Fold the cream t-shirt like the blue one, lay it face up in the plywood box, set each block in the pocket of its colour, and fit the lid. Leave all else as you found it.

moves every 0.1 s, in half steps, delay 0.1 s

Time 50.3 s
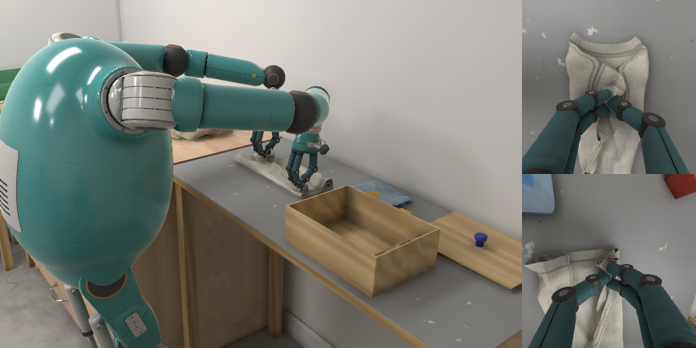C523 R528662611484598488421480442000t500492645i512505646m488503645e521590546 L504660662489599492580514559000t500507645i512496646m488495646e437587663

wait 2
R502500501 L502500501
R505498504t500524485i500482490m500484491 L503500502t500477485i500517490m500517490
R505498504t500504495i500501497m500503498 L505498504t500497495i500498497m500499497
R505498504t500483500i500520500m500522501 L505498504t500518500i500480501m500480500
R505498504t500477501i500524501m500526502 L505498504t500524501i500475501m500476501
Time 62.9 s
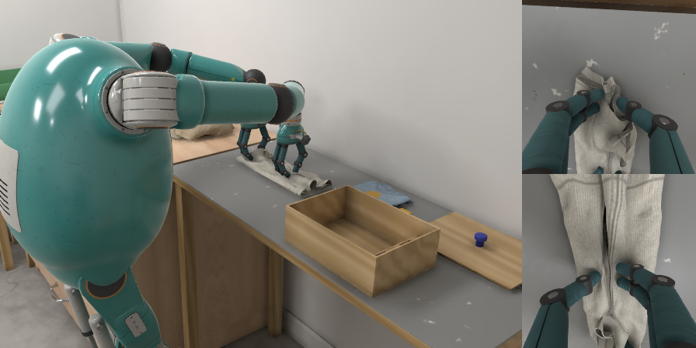C523 R523664637500600500420500440021t500480645i512518646m488518646e509590564 L496664670500600500581500559019t500519645i512486646m488480646e423588675

L500500500
hold
L497502500
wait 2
L500500500
hold
Rt500499500i500502500m500501500 Lt500503501i500497501m500497500
Rt500493501i500508501m500508501 Lt500513502i500485502m500488501
Rt500486500i500515500m500515500 Lt500524501i500473501m500478500
Rt500485500i500516500m500516500 Lt500525500i500471500m500477500
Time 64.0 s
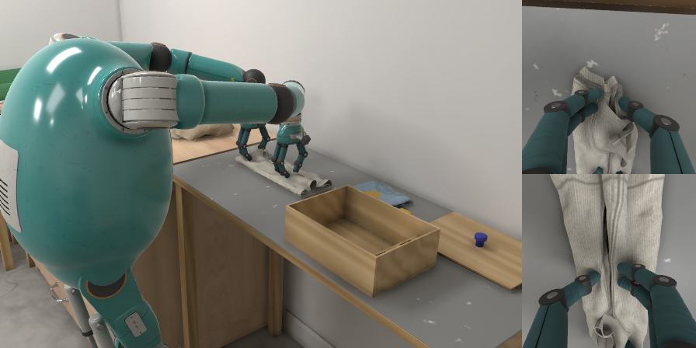C523 R523664637500600500420500440033t500474646i512524647m488524647e509590564 L496664670500600500581500559040t500530647i512474648m488470647e423588675

hold
Li500489499
hold
hold
hold
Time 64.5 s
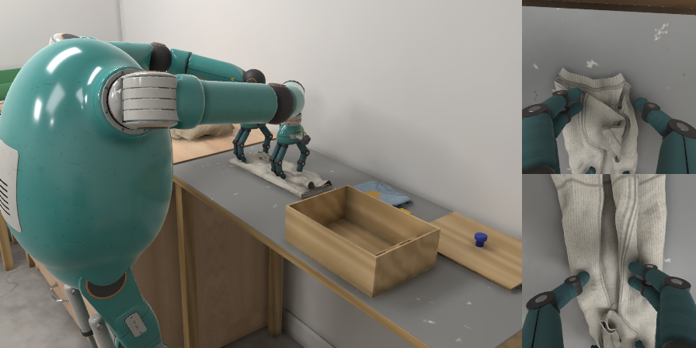C523 R523664636500600500420500440055t500463646i512535646m488535646e509590564 L496664670500600500581500559076t500547646i512454647m488454647e423588675

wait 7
L501492498
L500484497
L498480499
L498480499
L500480497
L500482497
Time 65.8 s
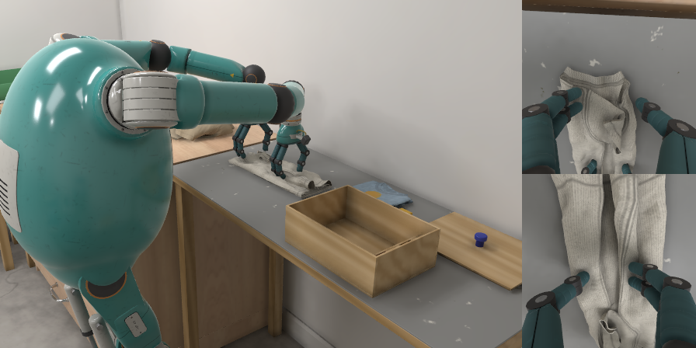C523 R523664637500600500420500440055t500463646i512535646m488535646e509590564 L495659670500600500581500559076t500547646i512454647m488454647e422586676

hold
L500496500
hold
hold
L500500497500498500500t500496500i500504500m500504500
Lt500488500i500512500m500512500
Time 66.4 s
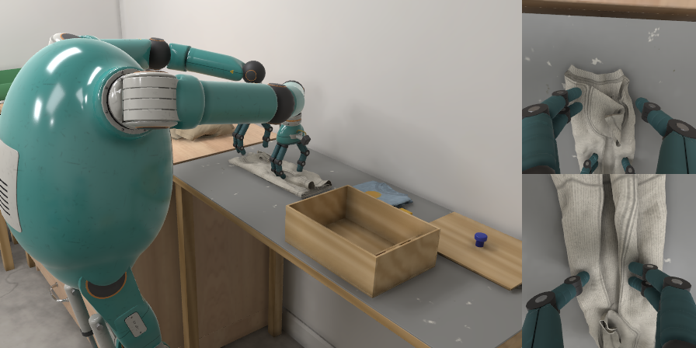C523 R523664636500600500420500440055t500463646i512535646m488535646e509590564 L495657669500600500580500559076t500547646i512454647m488454647e422585676

L498498496499498502500
L498498496t500489500i500512500m500512500
L501498496500498500500t500497500i500503500m500503500
L501500496500496500500t500486497i500511498m500511498
L500500497t500498500i500501500m500501500
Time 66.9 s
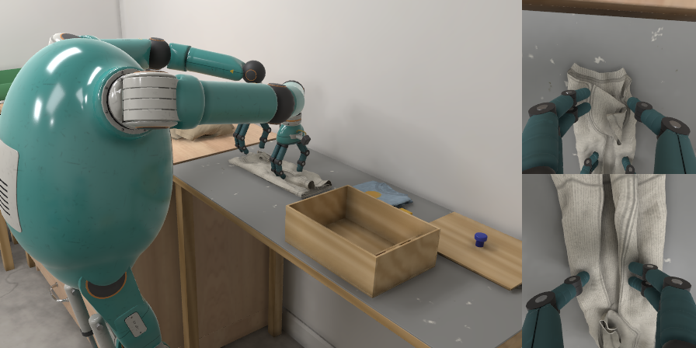C523 R523664636500600500420500440055t500463646i512535646m488535646e509590564 L495657668499600500579501561051t500534646i512466647m488467647e422585676

L500500497499498502500t500486497i500511498m500511498
Lt500502501i500500501m500500501
L500500497500498500500
L498500499500498500500
L500500500499498502500
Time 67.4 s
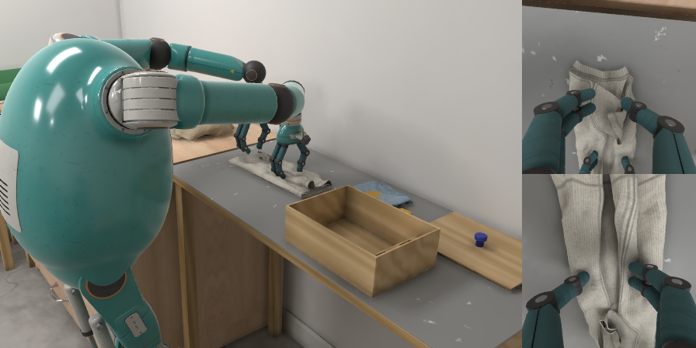C523 R523664636500600500420500440055t500463646i512535646m488535646e509590564 L495657667499600499578501563038t500527645i512472646m488473646e423585676

L500502500
L500506500t500501500
L500512500
L500514500
L500518500
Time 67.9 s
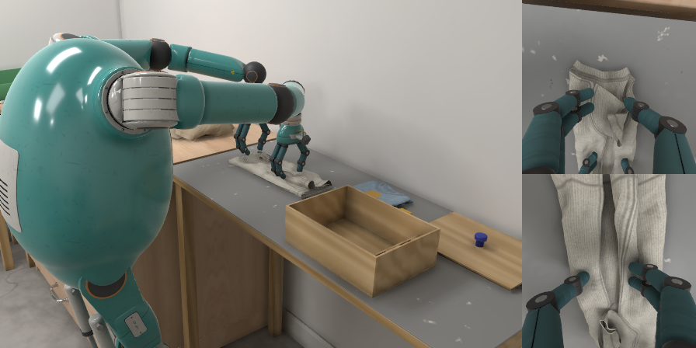C523 R523664636500600500420500440055t500463646i512535646m488535646e509590564 L495658667498600499577502563042t500530645i512471647m488471647e423586675

L500522500
L500524500
L500522500
L500514500
hold
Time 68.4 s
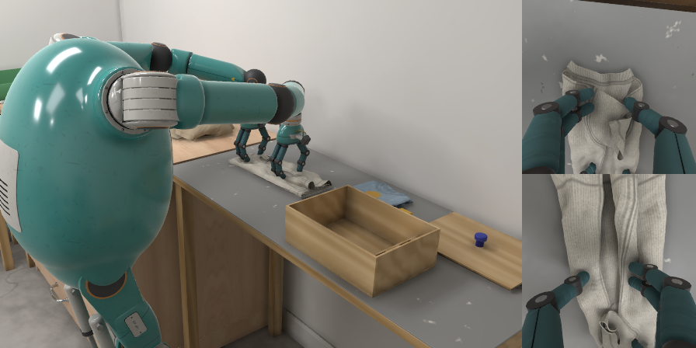C523 R523664636500600500420500440055t500463646i512535646m488535646e509590564 L495664667498600499577502563042t500530645i512471647m488471647e424589675

L500500500
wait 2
Lt500506500i500494500m500494500
Lt500514500i500486500m500485500
Lt500514500i500485500m500485500
hold
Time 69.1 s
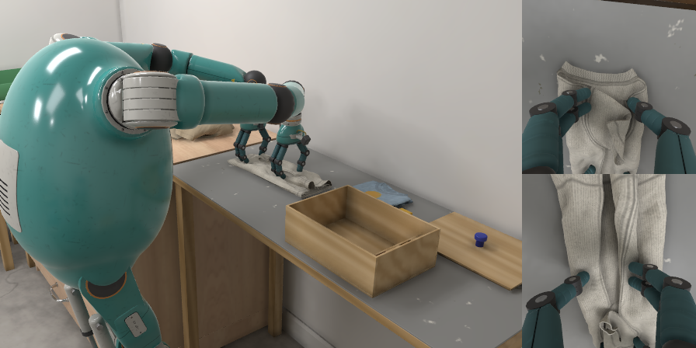C523 R523664636500600500420500440055t500463646i512535646m488535646e509590564 L495664667498600499577502563062t500541646i512461647m488461647e424589674

Lt500505500
hold
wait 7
R500492500 L500492500
R500484500 L500482500501500498500
R498480499 L500476500
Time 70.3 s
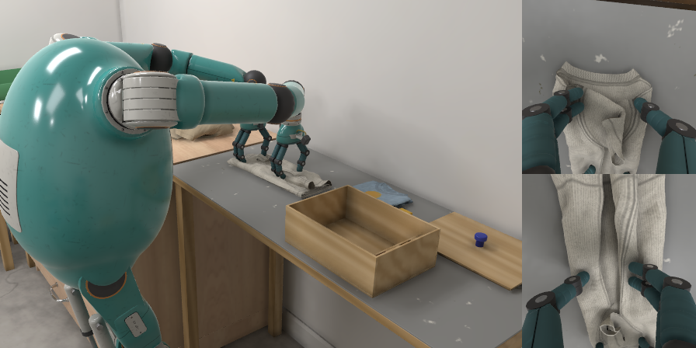C523 R523663636500600500420500440055t500463646i512535646m488535646e510589564 L495663667498600499577502563072t500545646i512456647m488456647e423588675

R497478498 L498476499
R500474497e509480494 L500474497
R498472496 L500472497501500498500
R496472495 L500470497
R496470492 L501470496501502498500
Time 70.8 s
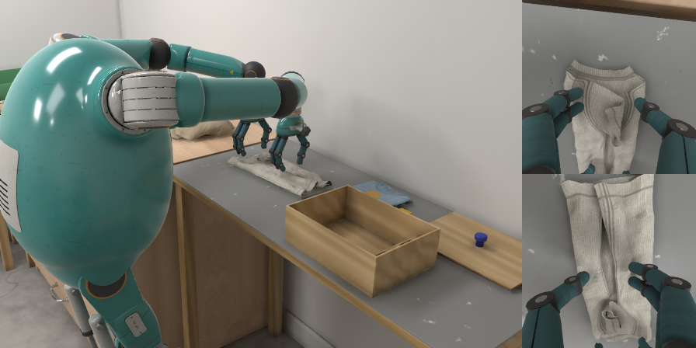C523 R522656636500600500420500440055t500463646i512535646m488535646e512585562 L495656667500600500577500563072t500545646i512456647m488456647e422584676

R497464488 L500468490500516500500
R497462480 L498468486500528500500
R499458467 L500468480500534500500
R498454454 L501466471500536500500
R498452444 L501466461500536500500
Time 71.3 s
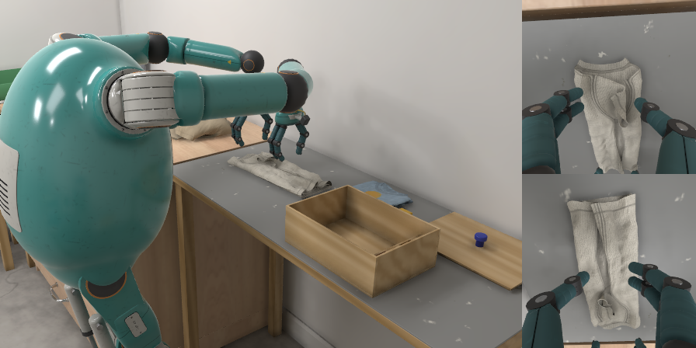C523 R521645630501600500420501440055t500463646i512535646m488535646e519579553 L495647663500600500589500545072t500545646i512456647m488456647e422579677

R499454437 L502466457500536500500
R498456432e531470433 L502470452500538500500
R497456429 L504472451500538503500
R496458430 L502474452500538503500
R495466435 L503478455500538500500
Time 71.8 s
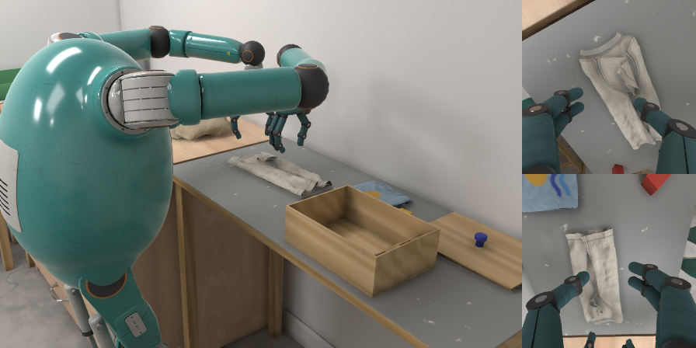C523 R521633614501600501420501440055t500463646i512535646m488535646e526573538 L496639652500600501599500515072t500545646i512456647m488456647e425576675

R493472441 L504482461500538500500
R493474445 L504486464500538500500
R493478448 L504488464500536500500
R492480450 L505488466500536500500
R492480453 L505490469499536502500
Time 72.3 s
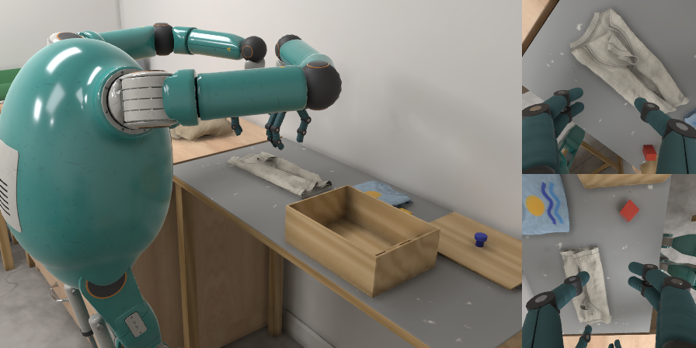C523 R519625598500600501420501440055t500463646i512535646m488535646e529569523 L497634641500600501598500479072t500545646i512456647m488456647e429573672

R491482454 L504490471499536502500
R490484456 L506492472500534500500
R490486459 L506494472500532500500
R491488461 L504494474500530500500
R491490464e497484466 L505494476500528500500
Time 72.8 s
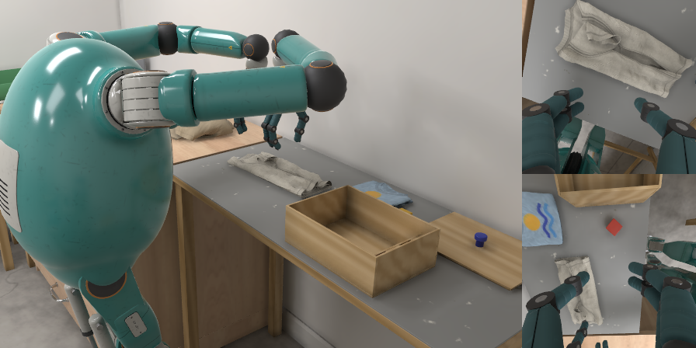C523 R517620585500600501420500440055t500463646i512535646m488535646e530566511 L498631632500600500585500447072t500545646i512456647m488456647e433572669

R492492467 L505496479500526500500
R491494469 L504498481500524500500
R493496473 L503498482500522500500
R494498478 L503500485500518500500
R495500486 L503500492500510500500
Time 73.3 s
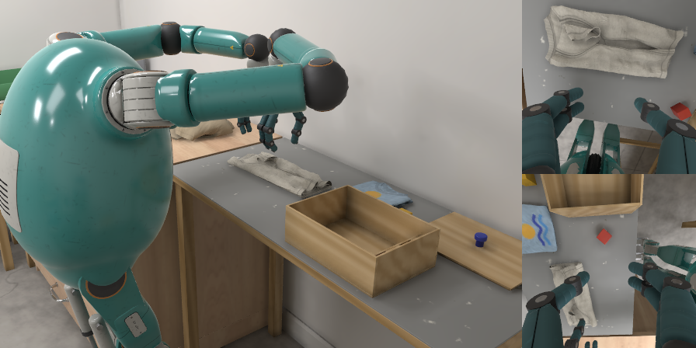C523 R514618575500600500420500440055t500463646i512535646m488535646e529563501 L499630626500600500568500427072t500545646i512456647m488456647e436572666

L501500498
hold
hold
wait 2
R502498501
hold
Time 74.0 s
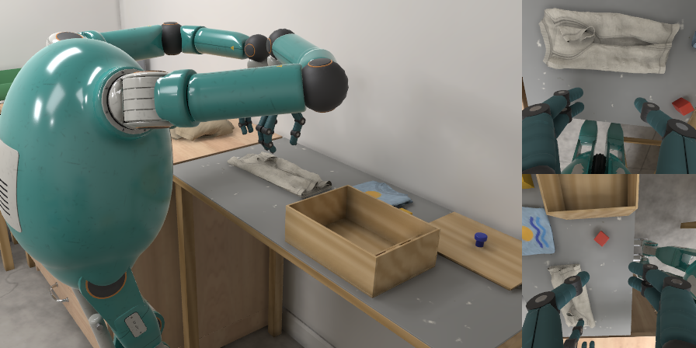C523 R514618574500600500420500440055t500463646i512535646m488535646e529563500 L499630626500600500566500425072t500545646i512456647m488456647e436572666

hold
hold
B502498500
B507492500
B515484500
B522477501
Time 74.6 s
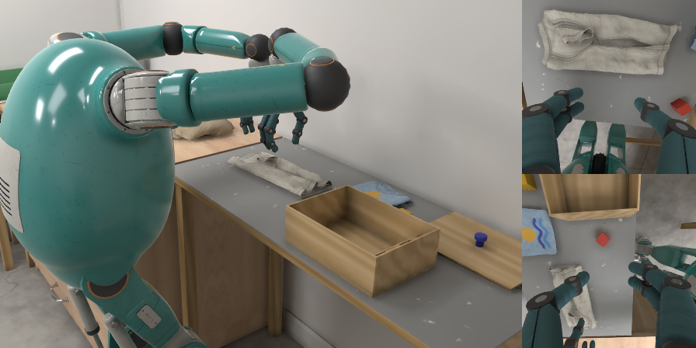C523 R518617574500600500420501440055t500463646i512535646m488535646e533563499 L503630625501600500566500425072t500545646i512456647m488456647e441572665

B527473501
B529470501
B529470501
B526474501
B521479501
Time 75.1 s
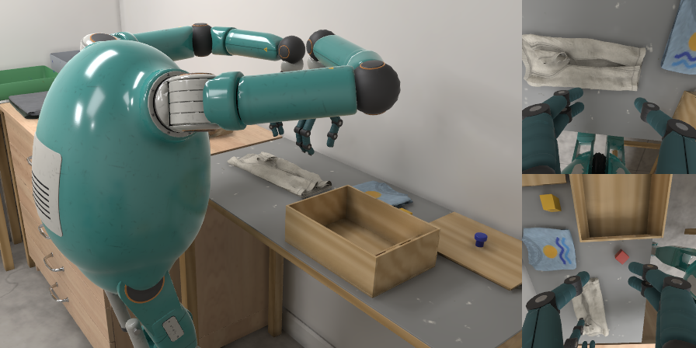C523 R540618570500600500420500440055t500463646i512535646m488535646e555563496 L526630621500600500567500425072t500545646i512456647m488456647e462572661

B514485500
B506493500
hold
hold
hold
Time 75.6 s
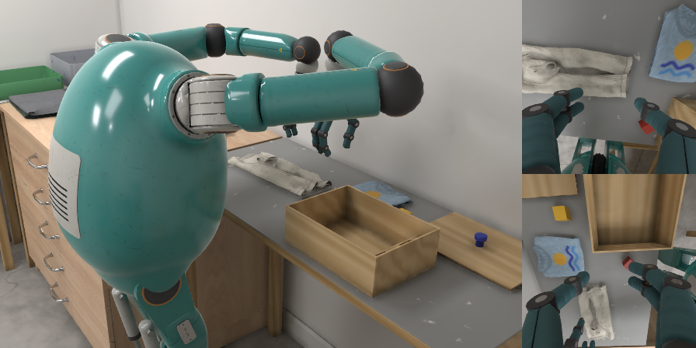C523 R545617569500600500420500440055t500463646i512535646m488535646e560563495 L530630620500600500567500426072t500545646i512456647m488456647e467572660

hold
hold
hold
hold
hold
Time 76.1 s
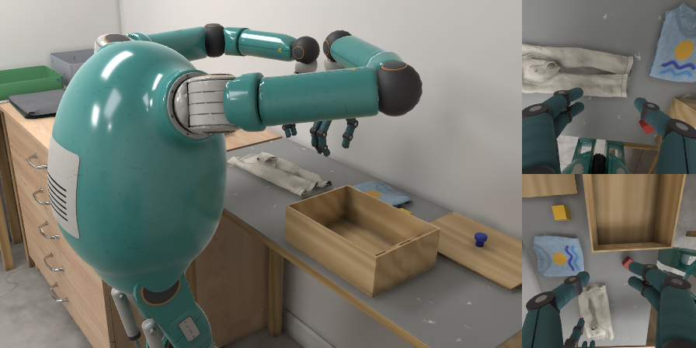C523 R545618569500600500420500440055t500463646i512535646m488535646e560563495 L530630620500600500567500425072t500545646i512456647m488456647e467572660

hold
L503510500t500498500i500502500m500502500
L506520499t500489500i500511500m500511500
L507528498500502500500t500488500i500512500m500512500
L508532499t500488500i500512500m500512500
L508536499t500496499i500504499m500504499
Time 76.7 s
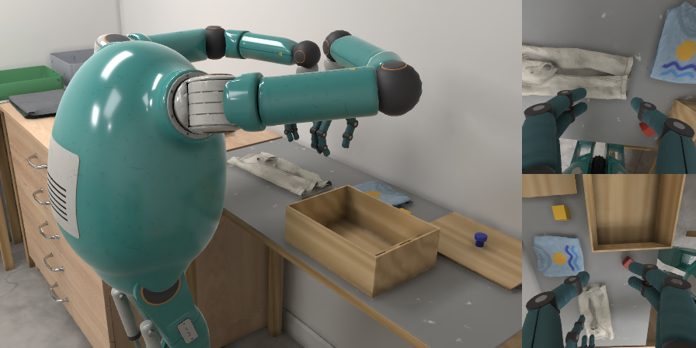C523 R545618569500600500420500440055t500463646i512535646m488535646e560563495 L531634620500600500566500425057t500538646i512463647m488463647e468574660

L510536497500502500500t500484496i500512497m500512497
L510536497t500495499i500504499m500504499
L510538497t500487497i500510498m500510498
L510540497500502500500t500506502i500497502m500497502
L508538499
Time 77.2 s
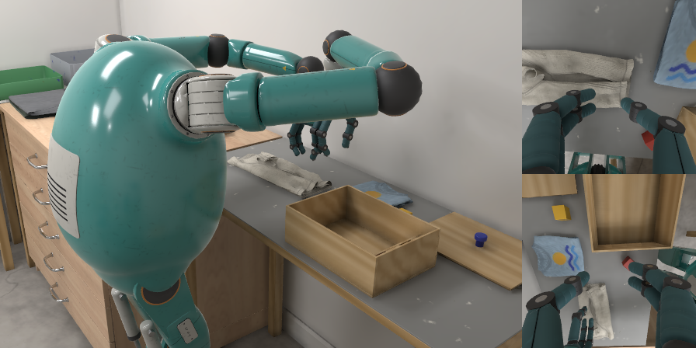C523 R545618569500600500420500440055t500463646i512535646m488535646e560563495 L534645619500600500565500424031t500523643i512475645m488475645e470580657

L506538499500502500500
L506536499
L506532499i500499500
L504532498500502500500
L501530498
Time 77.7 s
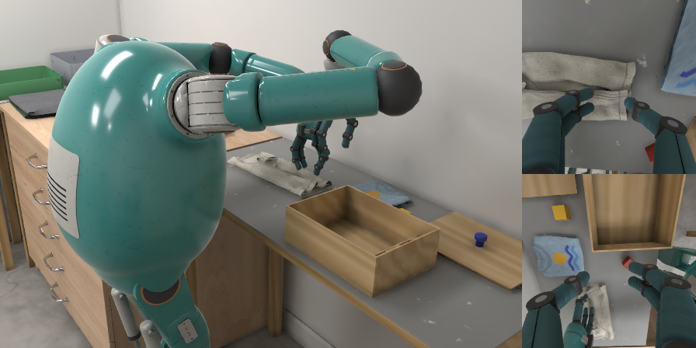C523 R545618569500600500420500440055t500463646i512535646m488535646e560563495 L536655619500600500564500423043t500531645i512471647m488471647e471586655

L501526498
L501524498
L501522498
L500520500
L500516500
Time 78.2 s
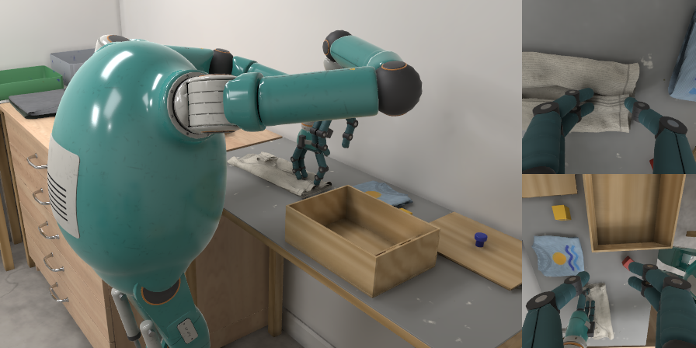C523 R545618569500600500420500440055t500463646i512535646m488535646e560563495 L536662619500600500564500423043t500531645i512470647m488471647e472589654

L500514500
L500510500
L500506500
hold
Lm500499499
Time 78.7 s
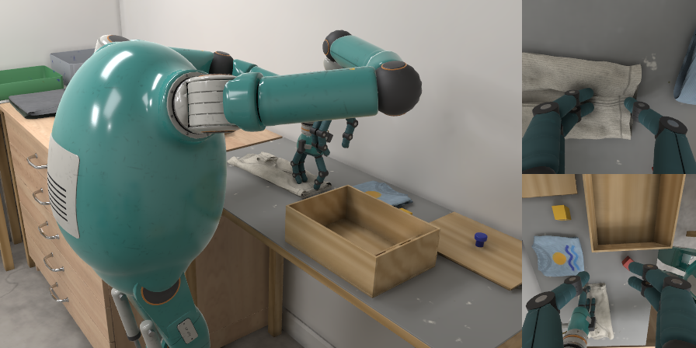C523 R545618569500600500420500440055t500463646i512535646m488535646e560563495 L536664619500600500563500423043t500530645i512470647m488471646e472590653

hold
Lt500496501i500505500m500505500
L499504502t500496500m500504500
L498504503t500495500
L495504506t500494500i500506500m500505500
L495504506500500500500i500506500
L495504506t500495500m500504500
